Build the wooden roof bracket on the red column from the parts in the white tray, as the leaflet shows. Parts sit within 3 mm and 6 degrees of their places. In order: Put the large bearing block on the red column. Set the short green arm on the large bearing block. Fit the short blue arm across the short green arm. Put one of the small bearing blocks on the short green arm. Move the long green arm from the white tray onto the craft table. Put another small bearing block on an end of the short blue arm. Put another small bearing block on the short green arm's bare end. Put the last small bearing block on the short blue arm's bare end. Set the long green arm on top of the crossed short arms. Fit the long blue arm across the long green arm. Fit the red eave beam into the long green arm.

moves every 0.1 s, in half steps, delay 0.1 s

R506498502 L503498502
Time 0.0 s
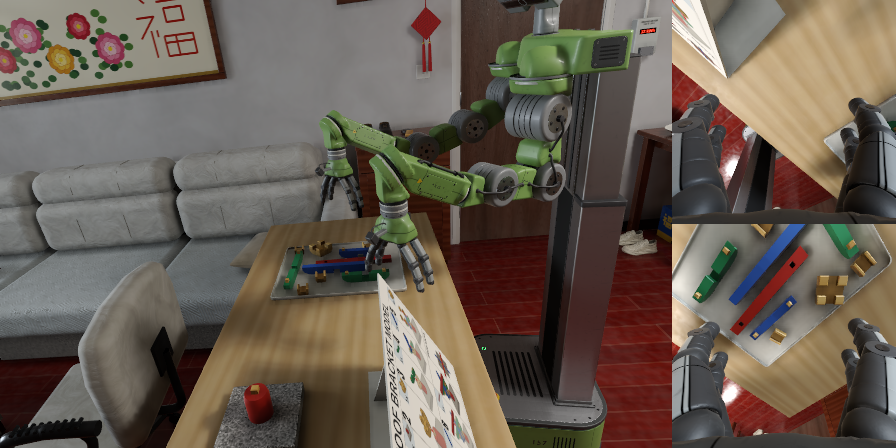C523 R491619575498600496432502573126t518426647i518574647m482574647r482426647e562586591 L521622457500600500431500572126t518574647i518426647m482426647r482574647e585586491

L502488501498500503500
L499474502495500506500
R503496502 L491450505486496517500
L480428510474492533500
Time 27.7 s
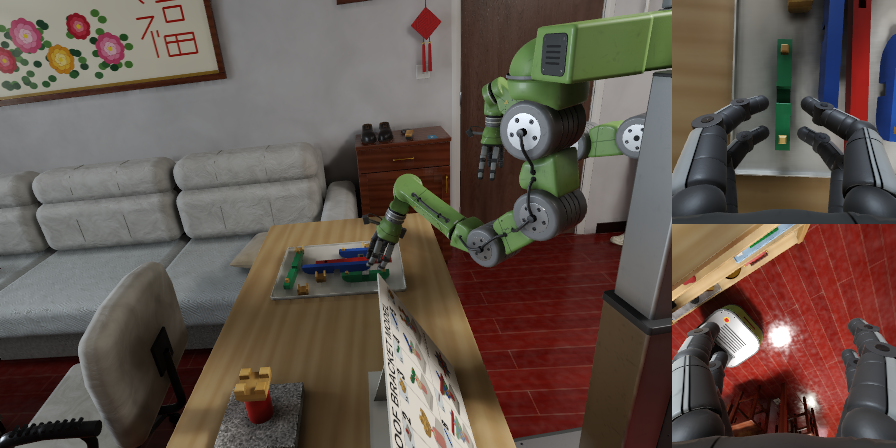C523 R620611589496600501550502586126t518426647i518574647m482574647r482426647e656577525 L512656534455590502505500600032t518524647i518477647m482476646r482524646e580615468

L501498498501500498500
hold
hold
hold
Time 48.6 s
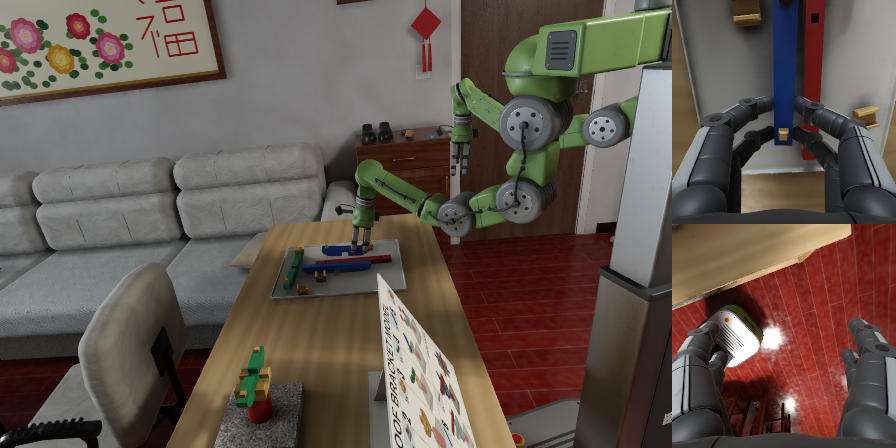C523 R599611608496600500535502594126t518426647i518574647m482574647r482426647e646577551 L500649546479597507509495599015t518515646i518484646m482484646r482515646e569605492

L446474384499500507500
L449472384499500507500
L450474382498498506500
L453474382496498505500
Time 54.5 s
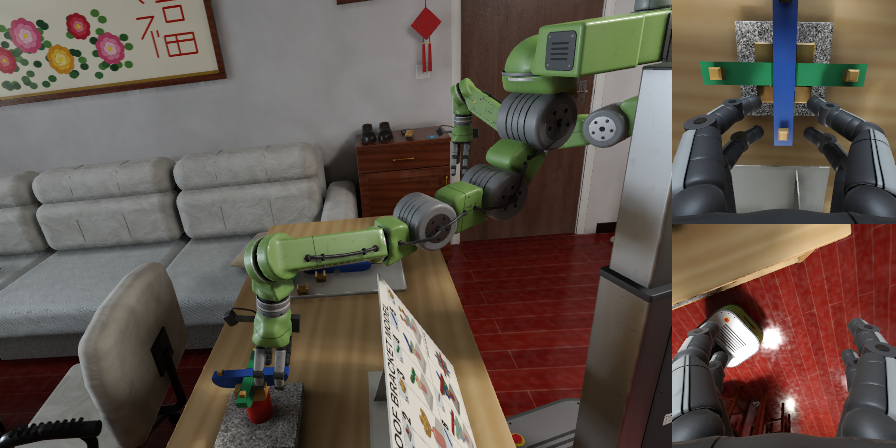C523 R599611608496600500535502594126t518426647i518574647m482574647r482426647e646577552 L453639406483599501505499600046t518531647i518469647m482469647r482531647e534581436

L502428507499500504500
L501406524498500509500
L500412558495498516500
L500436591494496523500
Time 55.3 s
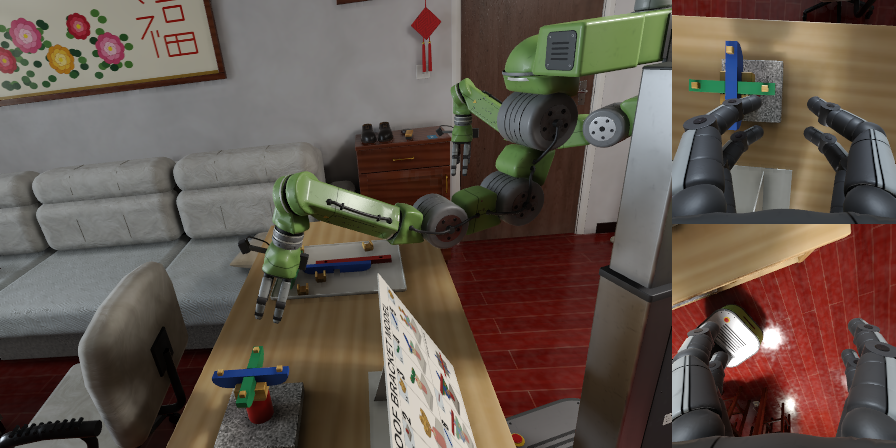C523 R599611609496600500535502594126t518426647i518574647m482574647r482426647e646577552 L452618433461592496501505600046t518531647i518469647m482469647r482531647e544589450

L512524621505498519500
L515524621508498516500
L517526618509498515500
L520526617510498513500
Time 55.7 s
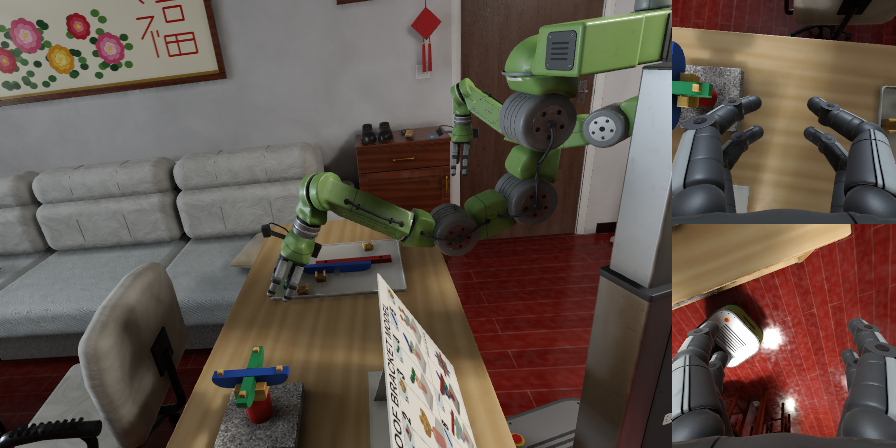C523 R599611608496600500535502594126t518426647i518574647m482574647r482426647e646577552 L453623459449586498498501600046t518531647i518469647m482469647r482531647e554600461

L523526620511498509500
L526526619512498507500
L528524616513498505500
L532524614513498503500
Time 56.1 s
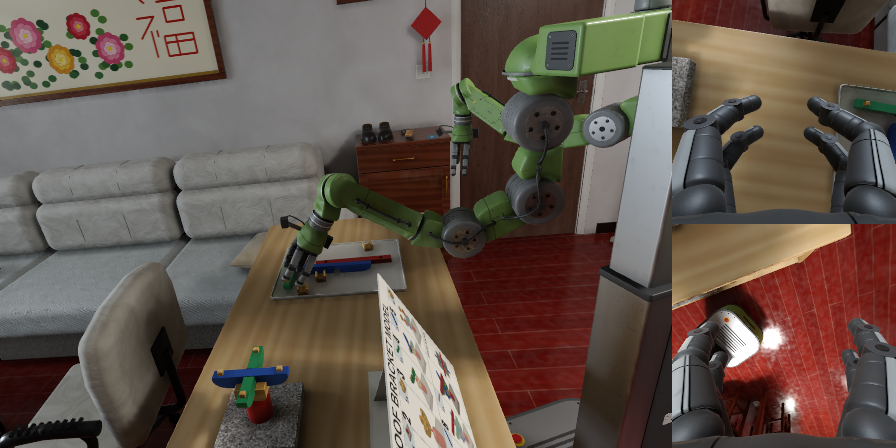C523 R599611608496600500535502594126t518426647i518574647m482574647r482426647e646577552 L457629484444583503496494600046t518531647i518469647m482469647r482531647e562606469

L535524614512498501500
L538524614511498499500
L541524613511498496500
L544522613509498495500
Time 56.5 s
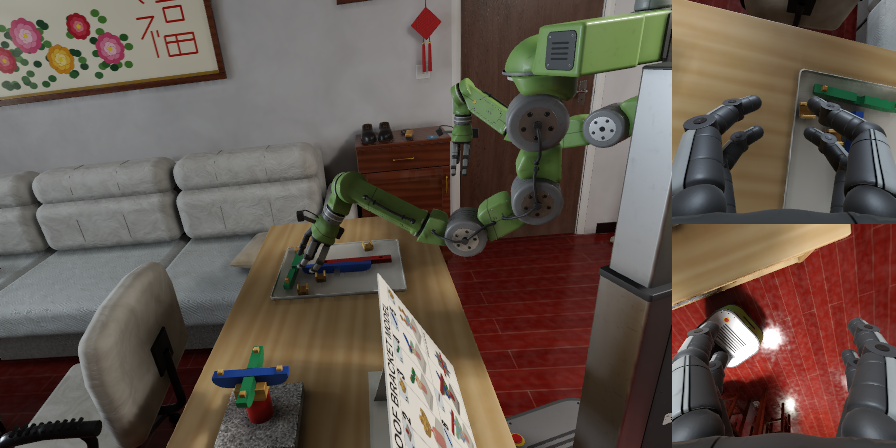C523 R599611608496600500535502594126t518426647i518574647m482574647r482426647e646577551 L464635509444582508494486599046t518531647i518469647m482469647r482531647e567610476

L548524611508498493500
L552524609506498492500
L555524609503498490500
L556522607501496488500
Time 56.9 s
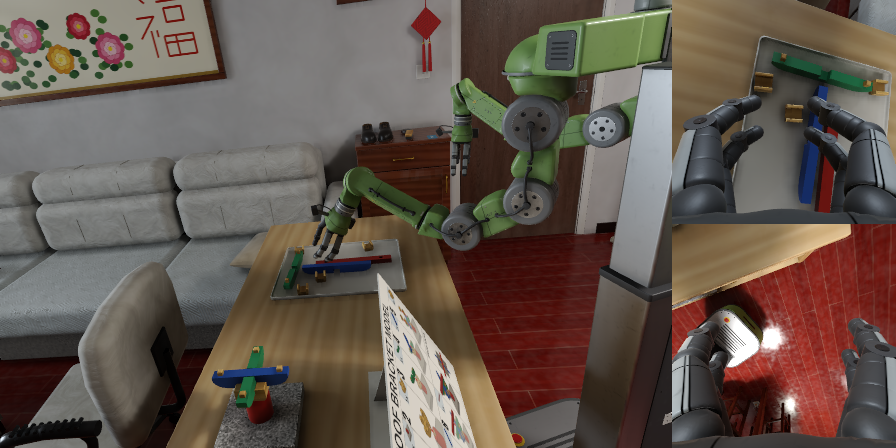C523 R599611608496600500535501594126t518426647i518574647m482574647r482426647e646577551 L474640533448585511491482598046t518531647i518469647m482469647r482531647e568610483

L557520606500496490500
L561522604499496489500
L564522603496498489500
L567522603494498488500
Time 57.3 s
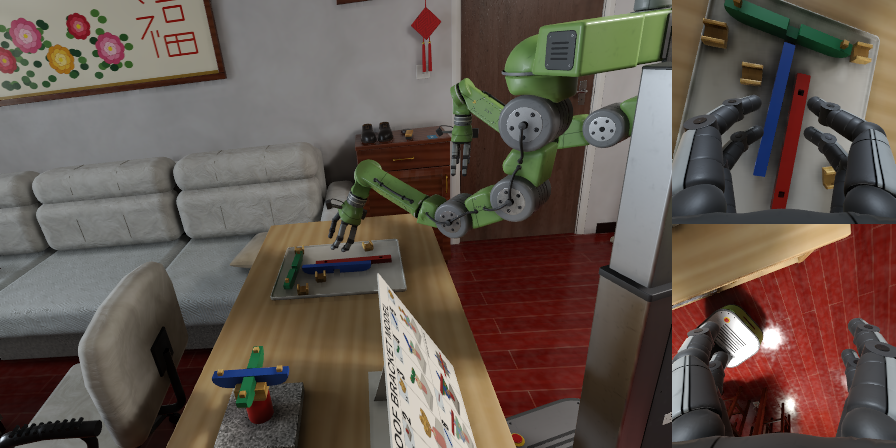C523 R599611608496600500535501594126t518426647i518574647m482574647r482426647e646577551 L486645555454589508487484598046t518531647i518469647m482469647r482531647e567607494

L569526600491496488500
L570526596489496489500
L561526581487498490500
L551524565489498491500
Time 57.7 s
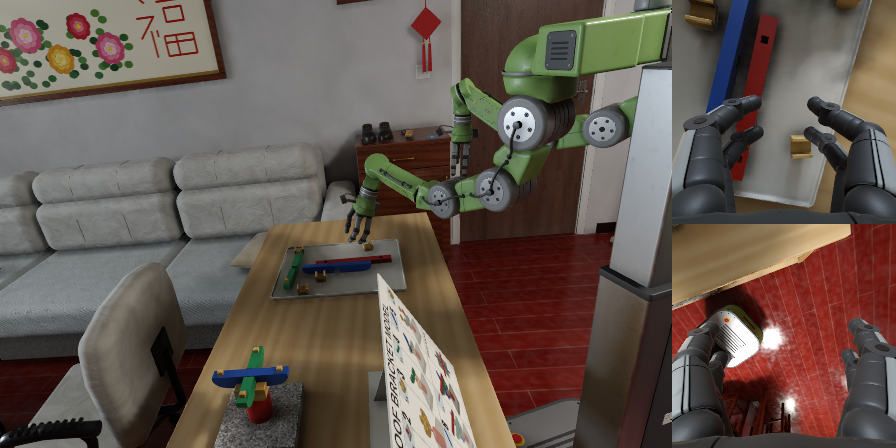C523 R599611609496600500535501594126t518426647i518574647m482574647r482426647e646577551 L500652576462592500483493598046t518531647i518469647m482469647r482531647e567600509

L534520542493498492500
L521514522495500493500
L511508506
hold
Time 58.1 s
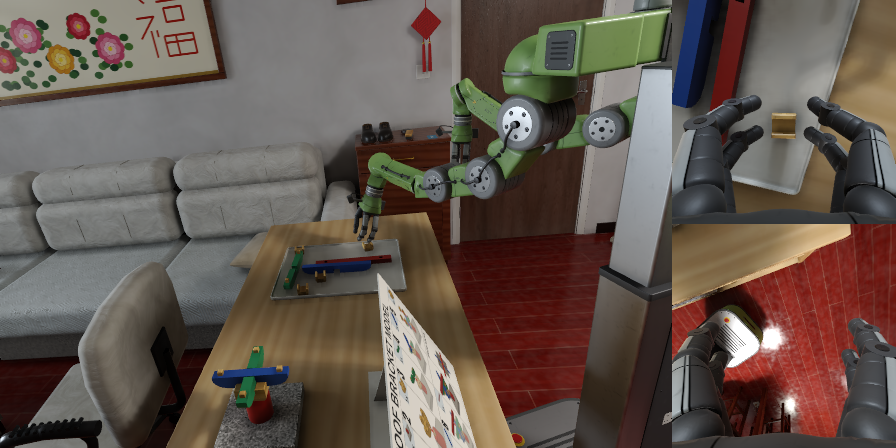C523 R599611609496600500535502594126t518426647i518574647m482574647r482426647e646577551 L506656584467594493482500598046t518531647i518469647m482469647r482531647e565592521

hold
hold
L501510498
L500524497
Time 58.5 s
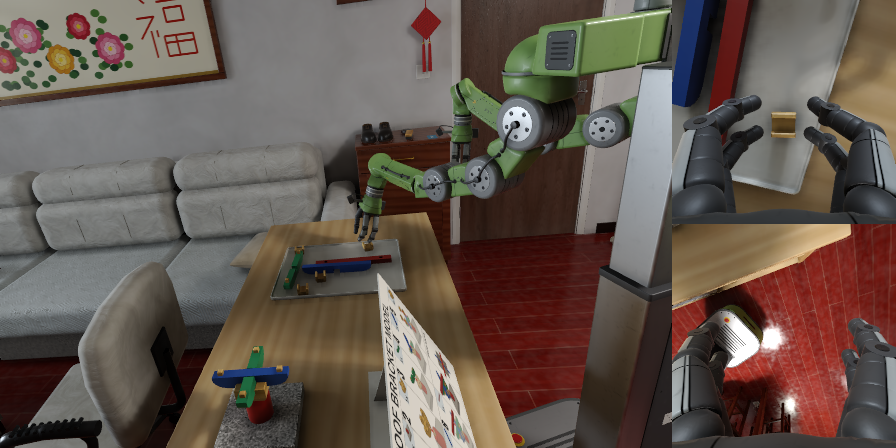C523 R599611608496600500535502594126t518426647i518574647m482574647r482426647e646577551 L506656584467594494482500598046t518531647i518469647m482469647r482531647e565593521

L500534497
L500536497
L502530497502500501500
L502518497
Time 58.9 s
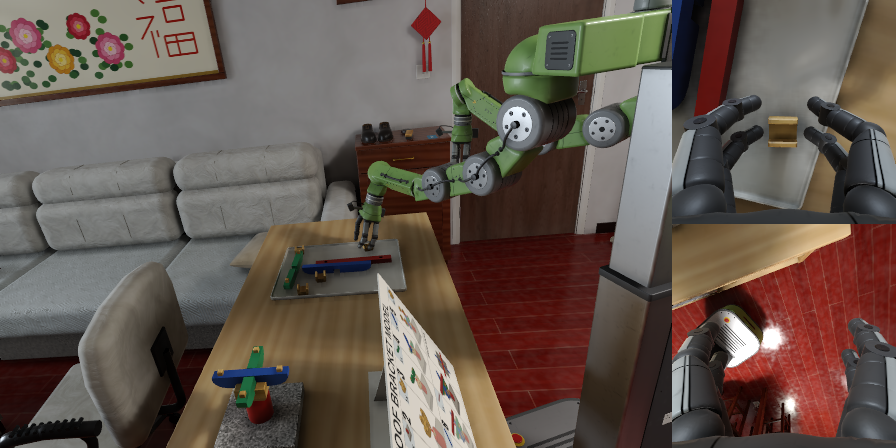C523 R599611609496600500535502594126t518426647i518574647m482574647r482426647e646577551 L505664584467594494482500598046t518531647i518469647m482469647r482531647e565593521

hold
L504498498
hold
hold
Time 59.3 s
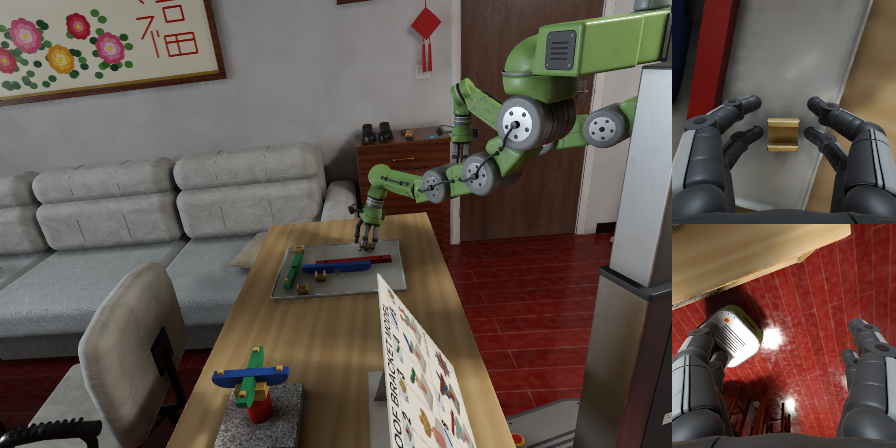C523 R599611609496600500535502594126t518426647i518574647m482574647r482426647e646577551 L506666584466594494482500598046t518531647i518469647m482469647r482531647e565594521

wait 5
Lt500495500i500505500m500505500r500495500
hold
Lt500495500i500505500m500505500r500495500
Lt500495500i500505500m500505500r500495500
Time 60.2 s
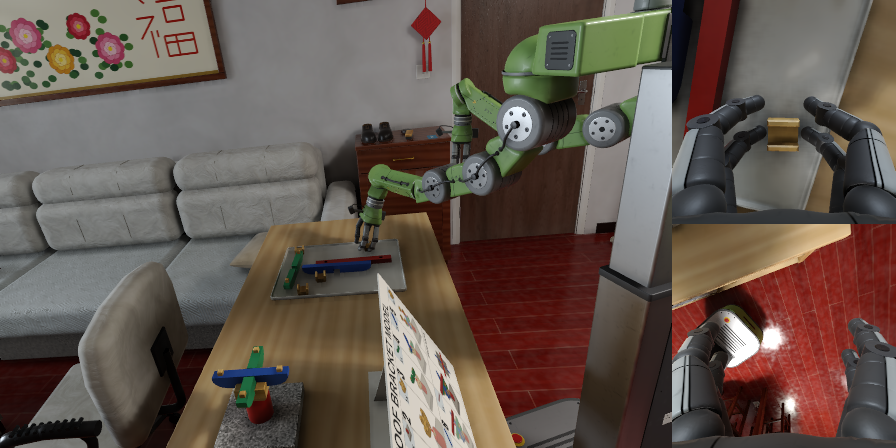C523 R599611609496600500535502594126t518426647i518574647m482574647r482426647e646577551 L506666584466594494482500598038t518527647i518473647m482473647r482527647e565594521

Lt500497499i500504499m500504499r500496499
Lt500493498i500510497m500510497r500490497
Lt500490497i500515495m500515495r500485495
Lt500490497i500514495m500516495r500484495
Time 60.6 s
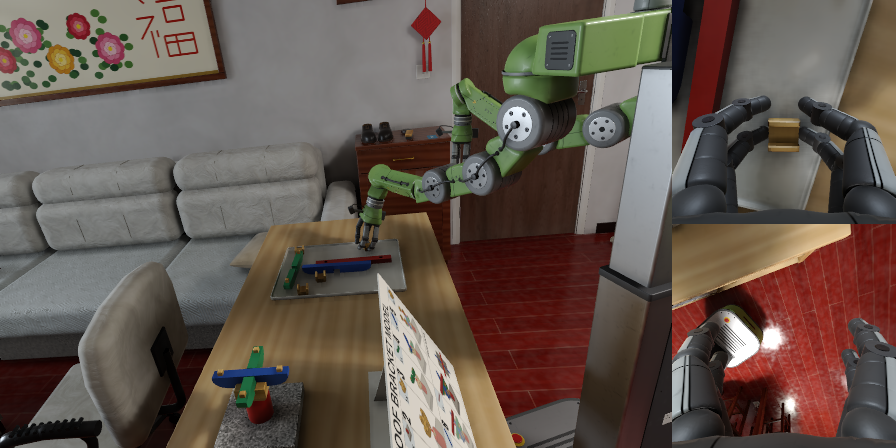C523 R599611609496600500535502594126t518426647i518574647m482574647r482426647e646577551 L506666584466594494482500598018t518518645i518484644m482477646r482523646e565594521

L502486497t500505502i500494503m500500501r500499501
L502470497t500508503m500500501
L493454479503500502500
L478446447505502507500i500496501m500502500
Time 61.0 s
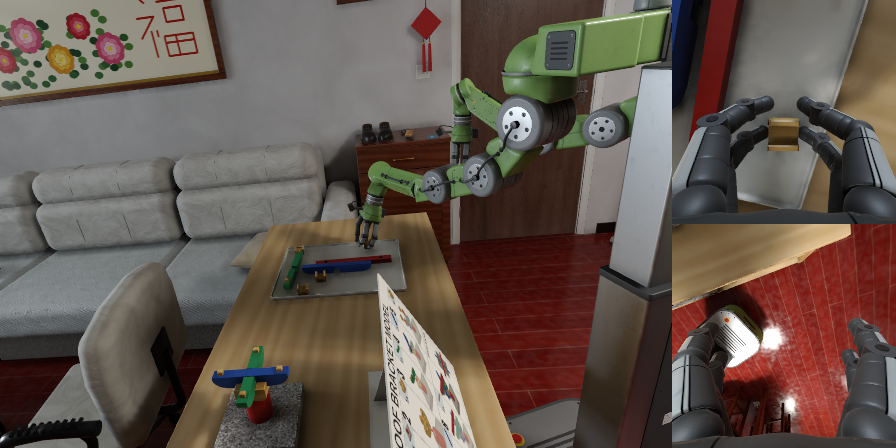C523 R599611609496600500535502594126t518426647i518574647m482574647r482426647e646577551 L505662584466594495482499598025t518521646i518480646m482476647r482524647e565594521

L464446416508502509500m500503500
L453454395508504509500r500497500
L448466385507504511500m500503499
L446472384504504511500m500503499
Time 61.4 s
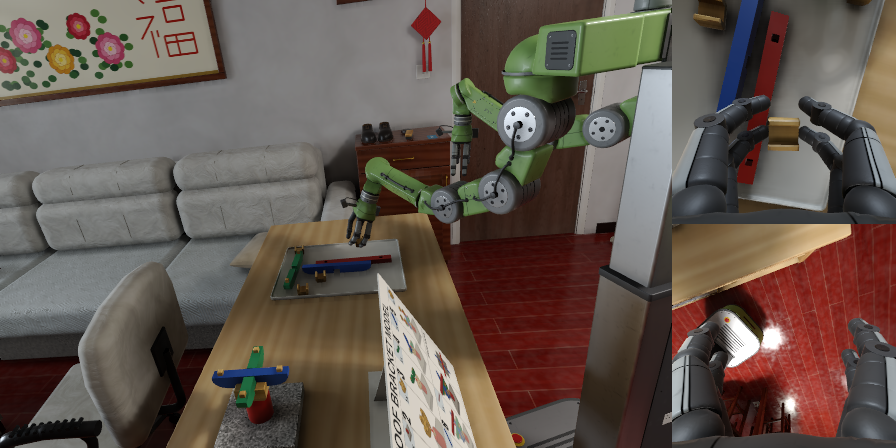C523 R599611608496600500535502594126t518426647i518574647m482574647r482426647e646577551 L497652567461592501485492599028t518522647i518478647m482476647r482524647e568602506

L448474385503504510500r500496499
L448474385501504511500m500504499
L450476385500502510500r500496498
L452476383498502509500r500496498
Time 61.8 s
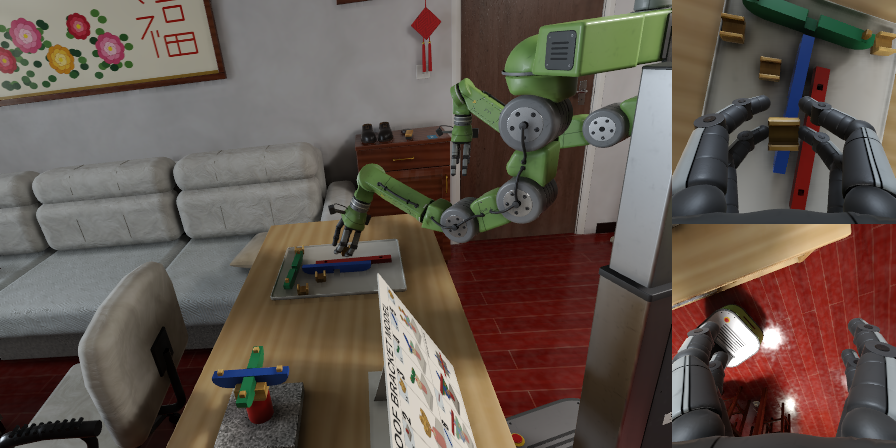C523 R599611609496600500535502594126t518426647i518574647m482574647r482426647e646577551 L486647543454589505489488599028t518522647i518478647m482476647r482524647e570609491

L450474385497504508500
L450474385495504509500r500496499
L452474386494502508500m500505498r500495499
L453476385493502505500
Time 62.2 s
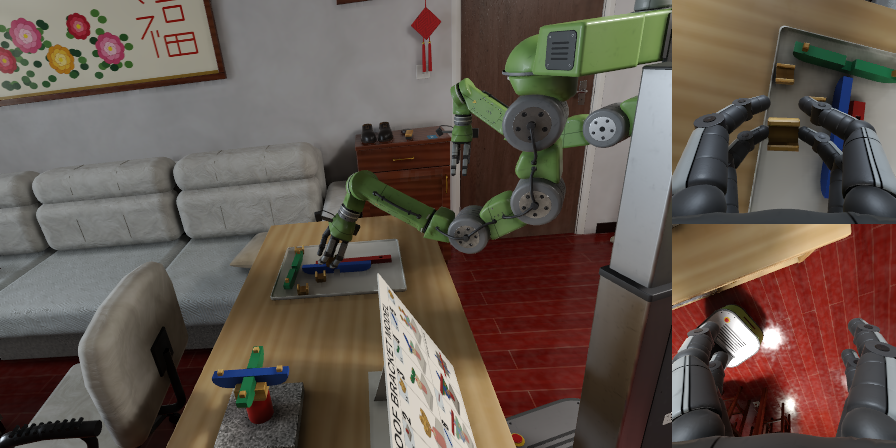C523 R599611608496600500535502594126t518426647i518574647m482574647r482426647e646577551 L475642519449586505492490599028t518522647i518478647m482477647r482523647e571611480

L453474385495504503500
L456474384493504502500
L456474384492502501500m500505499r500494499
L456474384493502499500
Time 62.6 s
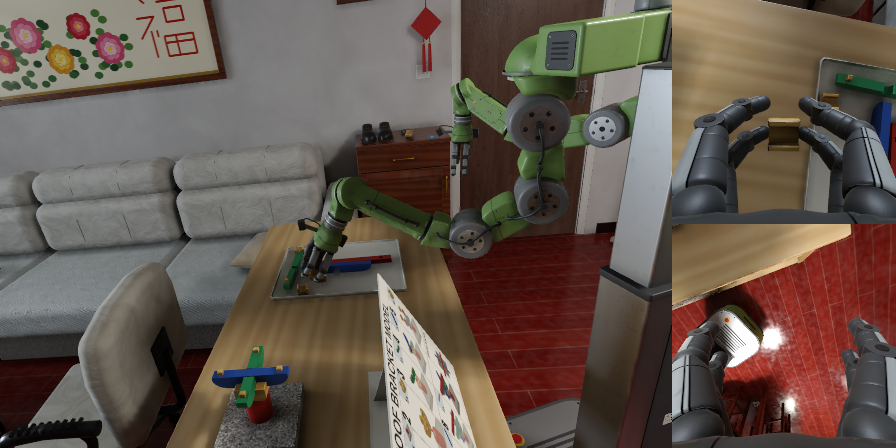C523 R599611608496600500535502594126t518426647i518574647m482574647r482426647e646577551 L465637495448585503495494600028t518522647i518478647m482477646r482523647e568610473

L454474383492504497500
L457472383494504495500m500506499
L457472383494504495500r500494498
L459474384495504493500
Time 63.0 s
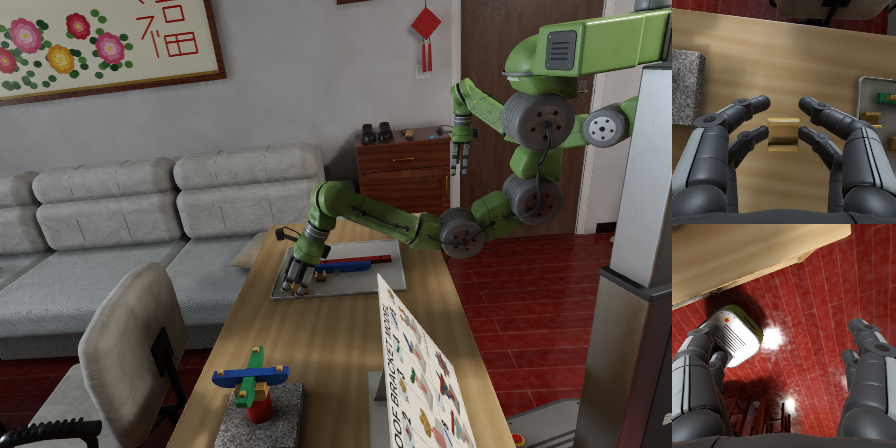C523 R599611608496600500535502594126t518426647i518574647m482574647r482426647e646577552 L455632470450587501498498600028t518522647i518478647m482477647r482523647e560605467

L460474382496502492500m500507498
L460474382496502492500r500494498
L461474381497504490500
L460478382499504489500
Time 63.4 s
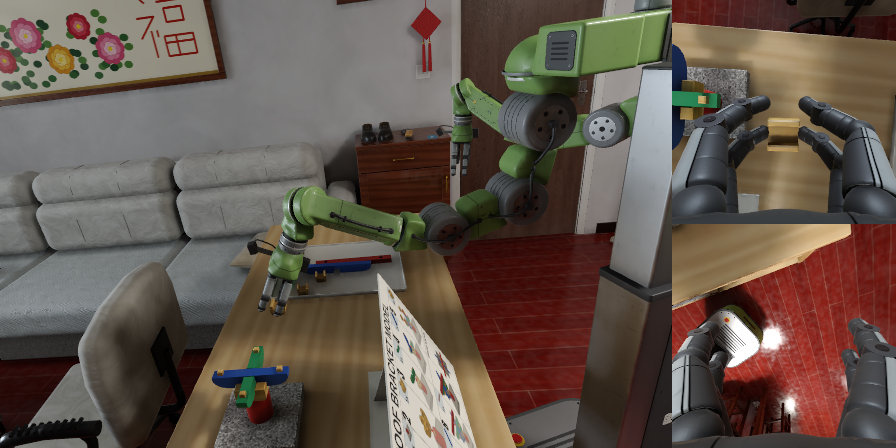C523 R599611608496600500535502594126t518426647i518574647m482574647r482426647e646577552 L446627446456590500501501600028t518522647i518478647m482477647r482523646e548597458

L465484389500504487500m500507498
L470494405501504488500r500493499
L480506431501502493500
L491514463500500497500m500508498
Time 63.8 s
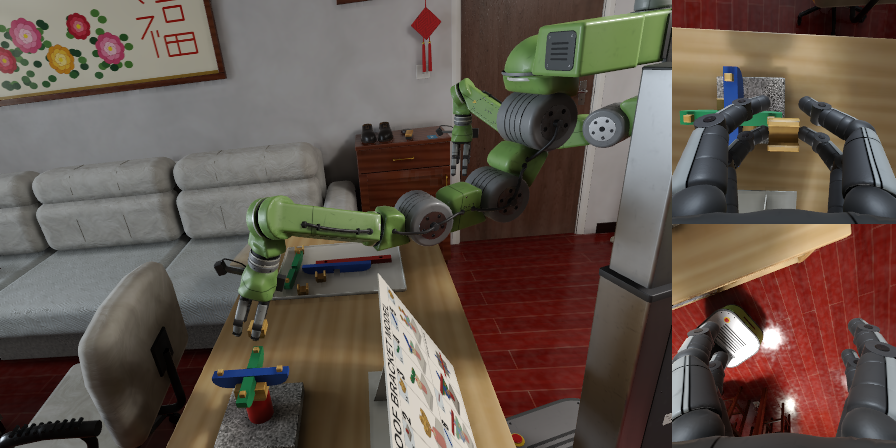C523 R599611608496600500535502594126t518426647i518574647m482574647r482426647e646577552 L439626424464593502504500600028t518522647i518478647m482477647r482523647e535584446

L499514489498500499500
L503506500r500492498
L503500500500500500500
hold
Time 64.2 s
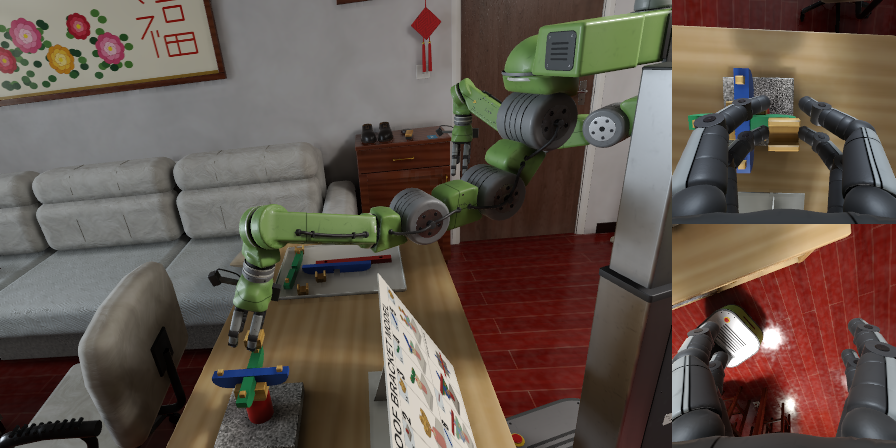C523 R599611608496600500535502594126t518426647i518574647m482574647r482426647e646577552 L438628421466594501504500600028t518522647i518478647m482477647r482523647e533581443

hold
Lr500492497
hold
Lm500508498r500491497
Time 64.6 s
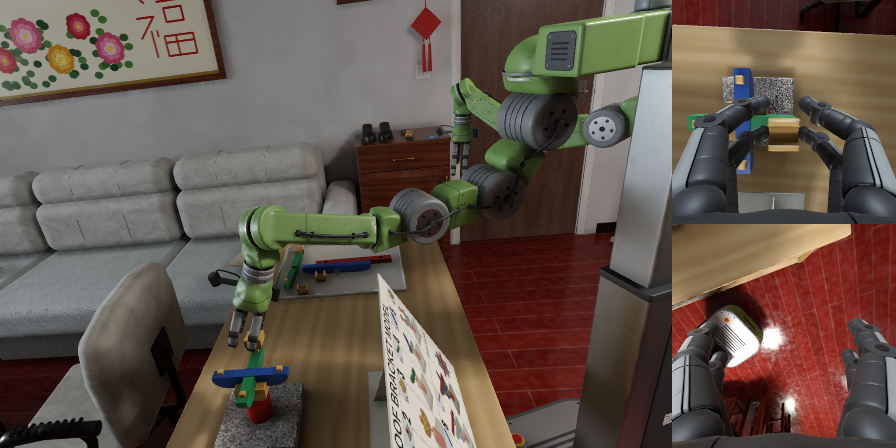C523 R599611608496600500535502594126t518426647i518574647m482574647r482426647e646577552 L438628421466594502504500600028t518522647i518478647m482477647r482523647e533581443

hold
L503498500
L499500502m500509498
L499500502500502500500
L500502500
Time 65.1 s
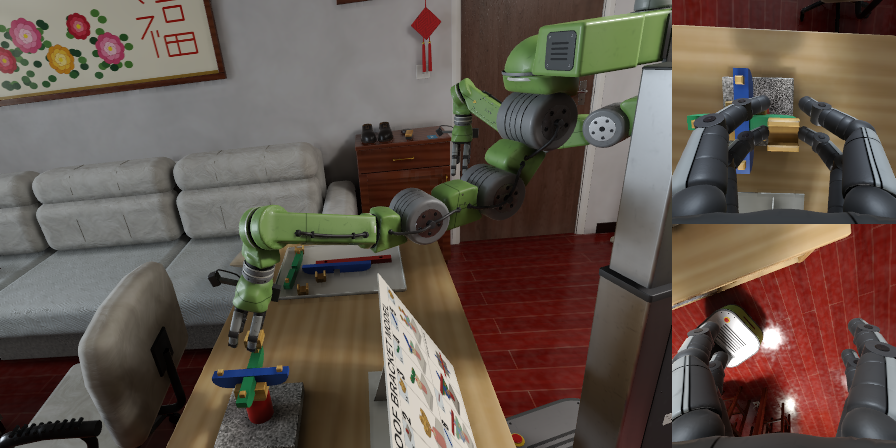C523 R599611608496600500535502594126t518426647i518574647m482574647r482426647e646577552 L438629421466594502504500600028t518522647i518478647m482477647r482523646e532581443

L503502500m500509497
L503506500
L503508500
L503510500m500509497r500491498
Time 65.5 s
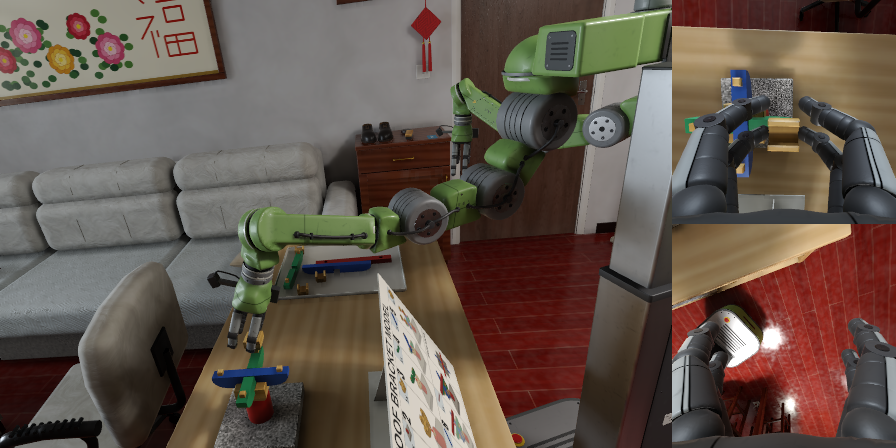C523 R599611608496600500535502594126t518426647i518574647m482574647r482426647e646577552 L438630421466594502505500600028t518522647i518478647m482477647r482523646e532581443

L504510498
L504510498
L504508498
Lm500509498r500490498
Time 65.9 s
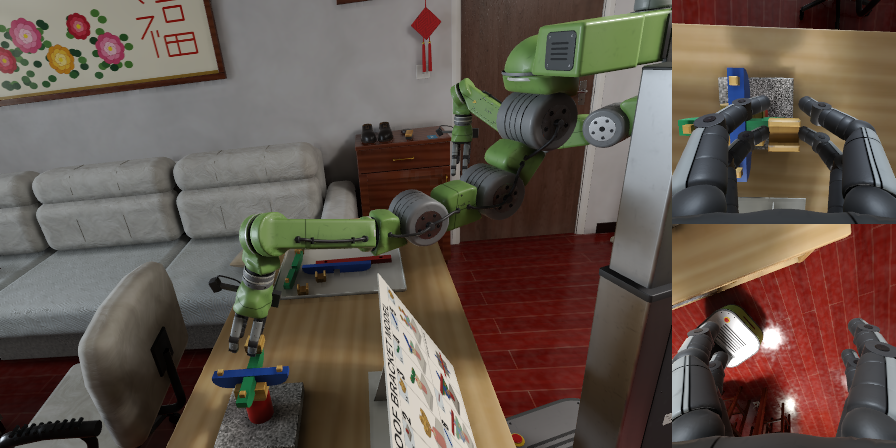C523 R599611608496600500535502594126t518426647i518574647m482574647r482426647e646577552 L438632421466594502505500600028t518522647i518478647m482478646r482523647e532582443

Lr500490497
L503498500
Lr500490497
Lr500490497
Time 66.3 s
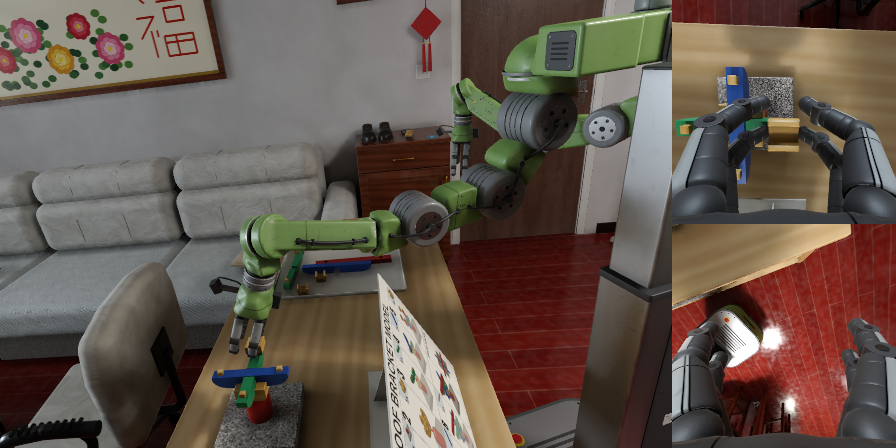C523 R599611608496600500535502594126t518426647i518574647m482574647r482426647e646577552 L438633421466594502505500600028t518522647i518478647m482477647r482523647e533583443

Lm500510497
hold
L503500500
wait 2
Lt500502500i500498500m500509497r500491497
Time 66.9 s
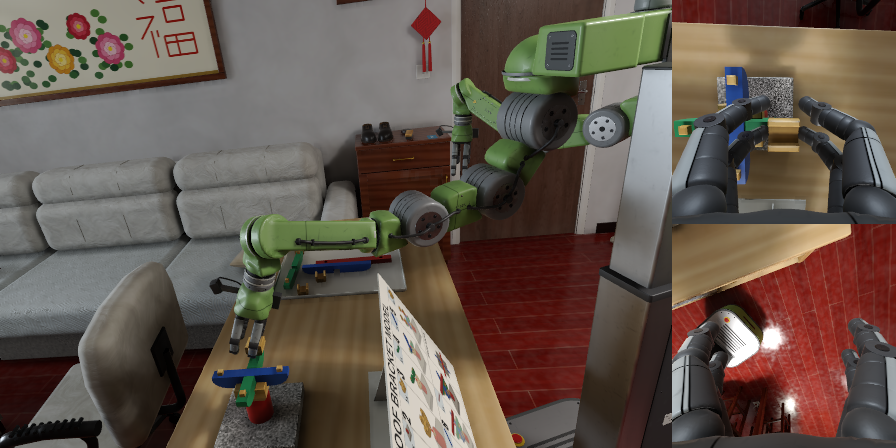C523 R599611608496600500535502594126t518426647i518574647m482574647r482426647e646577552 L438633422466594502505500600028t518522647i518478647m482477647r482523647e533583443

Lt500507500i500493500m500503498r500497498
Lt500511500i500488500m500496499r500503499
Lt500509500m500494499r500505499
Lm500493500r500507500
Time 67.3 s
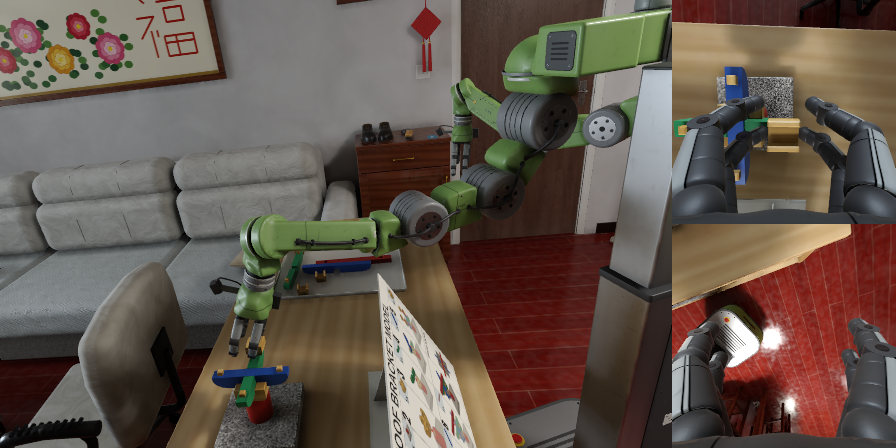C523 R599611608496600500535502594126t518426647i518574647m482574647r482426647e646577552 L438633422466594502505500600045t518531647i518470647m482475646r482524646e533583443

Lm500493501r500508501
Lm500495501r500506501
hold
L503496500m500498500r500502500
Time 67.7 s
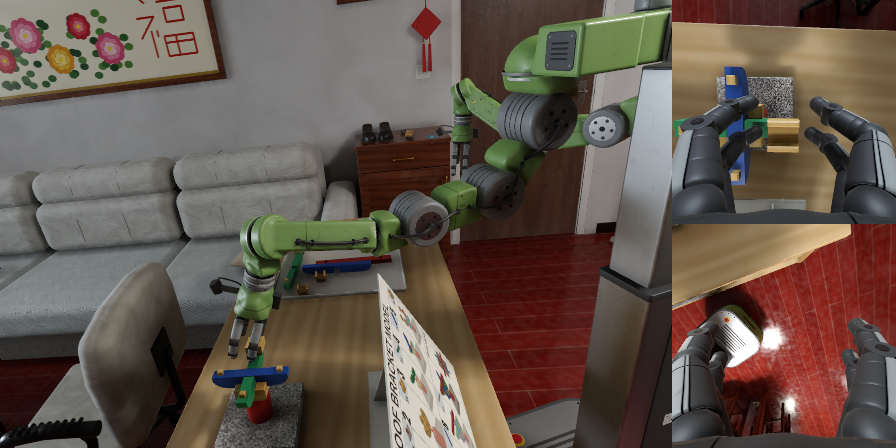C523 R599611608496600500535502594126t518426647i518574647m482574647r482426647e646577552 L438633422466594502505500600052t518534647i518466647m482468646r482532646e533583443

L503486500
L503472500
L501448498
L502426497
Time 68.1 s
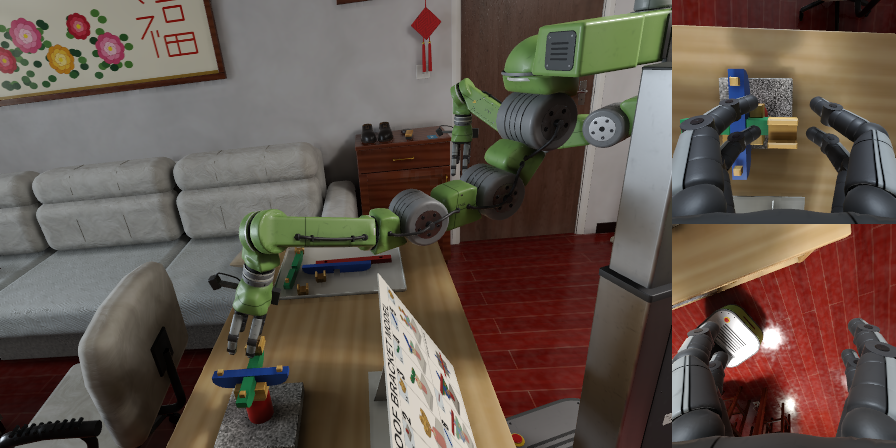C523 R599611608496600500535502594126t518426647i518574647m482574647r482426647e646577552 L438629422466594502505500600052t518534647i518466647m482466646r482534646e532582443

L504432498
L504460498
L503490500
L501508498
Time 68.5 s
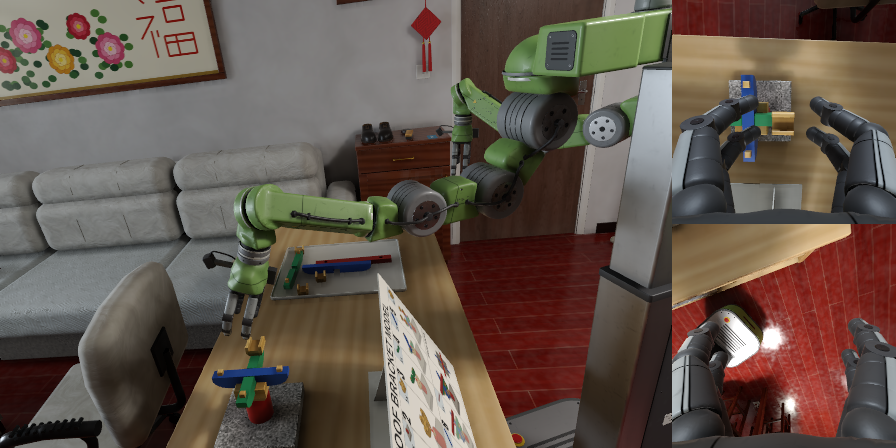C523 R599611608496600500535502594126t518426647i518574647m482574647r482426647e646577552 L438618422466594502505500600052t518534647i518466647m482466646r482534646e531577443

L503512500
L504506498
hold
hold
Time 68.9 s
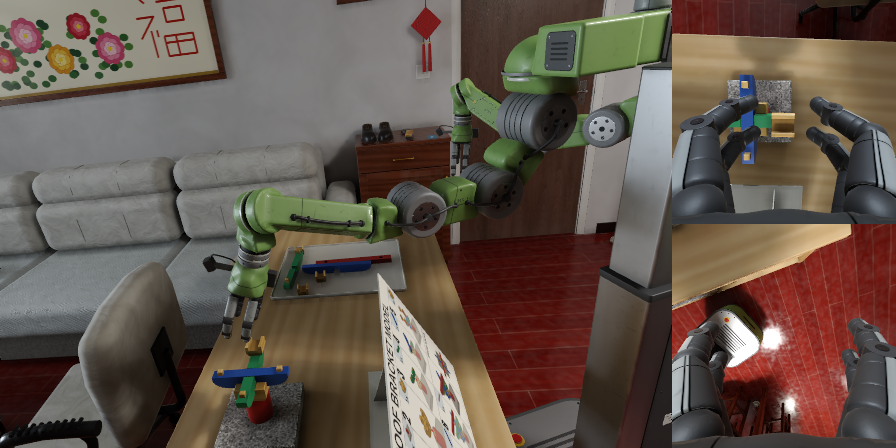C523 R599611608496600500535502594126t518426647i518574647m482574647r482426647e646577552 L438621422466594502505500600052t518534647i518466647m482466646r482534646e531577443

hold
B506496499
B517489498
B531480497
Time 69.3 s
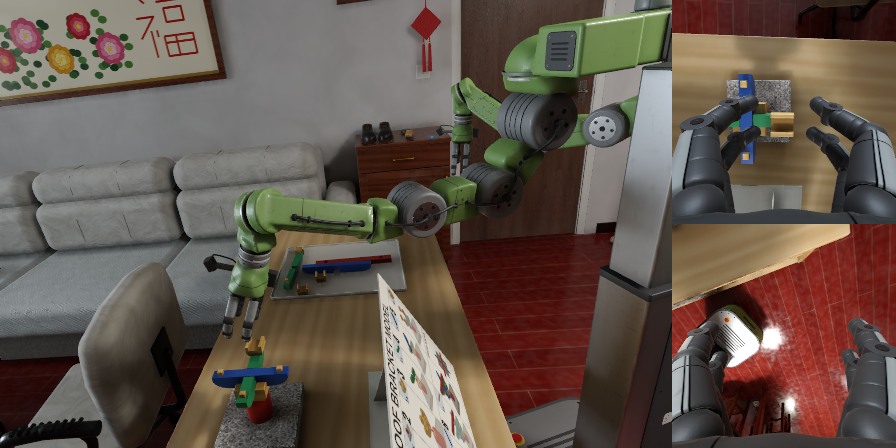C523 R600610609496600500535501594126t518426647i518574647m482574647r482426647e646577552 L438621423466594502505499600052t518534647i518466647m482466646r482534646e532577444

B540473496
B544470496
B541472496
B533478497
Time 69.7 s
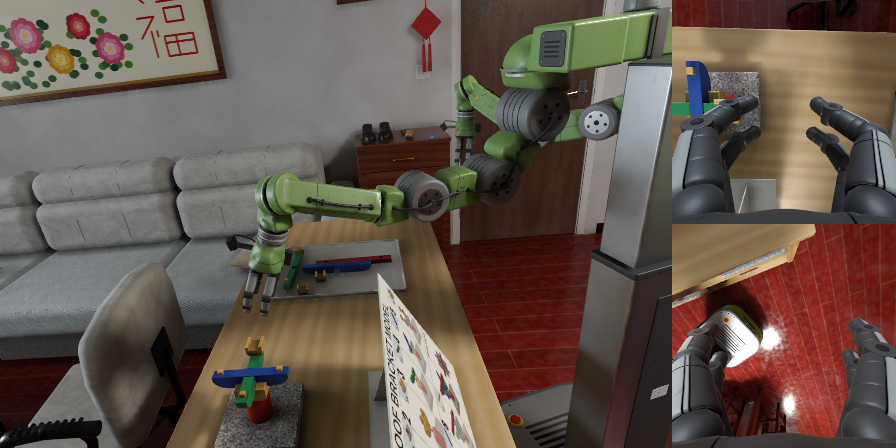C523 R609611630496600500536502593126t518426647i518574647m482574647r482426647e653577570 L445620445466594502506500600052t518534647i518466647m482466646r482534646e538578462

B521487498
B509495499
B509499500
B519498502
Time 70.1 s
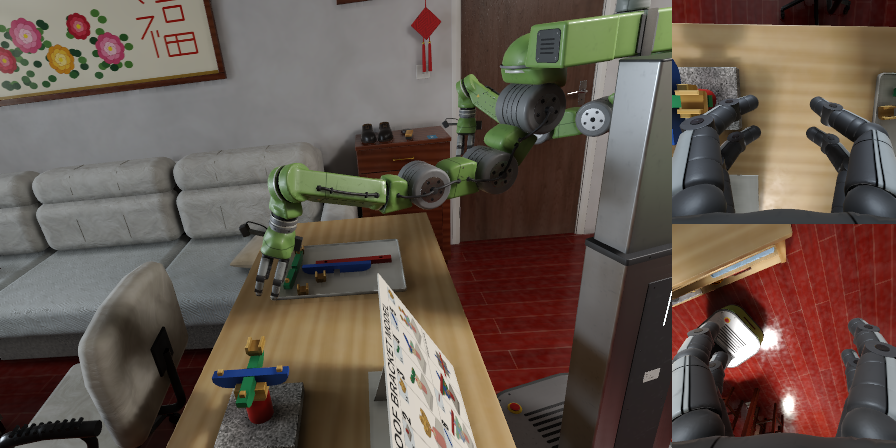C523 R612611639496600500536502593126t518426647i518574647m482574647r482426647e657577581 L447620455466594502507500600052t518534647i518466647m482466646r482534646e541577474

B532496503
B542494503
B548493502
B549492503
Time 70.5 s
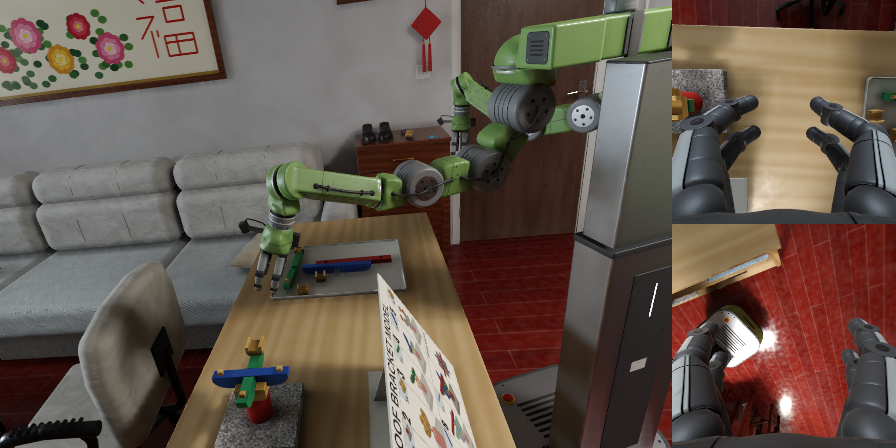C523 R609610651496600500535501593126t518426647i518574647m482574647r482426647e655577592 L446620466466594502506500600052t518534647i518466647m482466646r482534646e540578485

B545493503
B537495503
B527497502
B514498502
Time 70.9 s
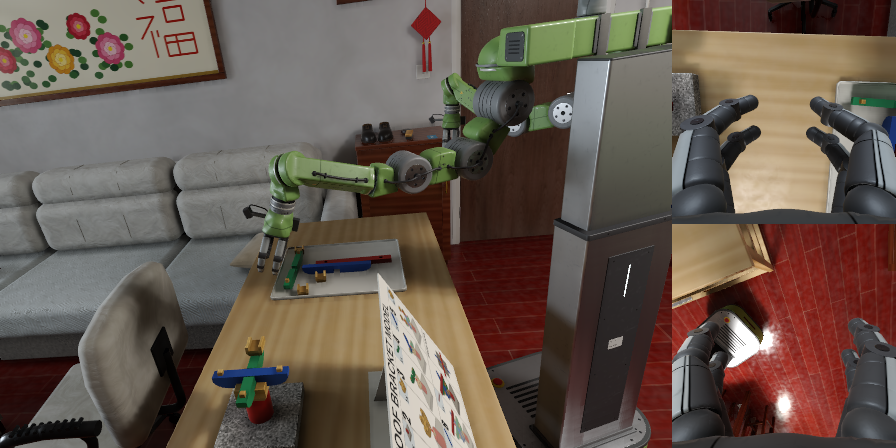C523 R605611671496600499535502594126t518426647i518574647m482574647r482426647e652577611 L444620484466594501505500600052t518534647i518466647m482466646r482534646e538577503

hold
hold
hold
hold
